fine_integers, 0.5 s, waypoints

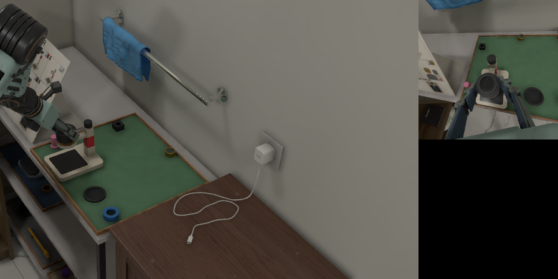R 486 227 888, 58 16 -80, 28 -96 1, 57. Base. Camera -187 -983 1933, 58 54 -61, 73 -68 9
48612,22668,88807,-28750,-4226,-9578,5730,0,0,0

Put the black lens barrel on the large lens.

48606,22702,87524,-28745,-4221,-9573,4771,-2,-1,0
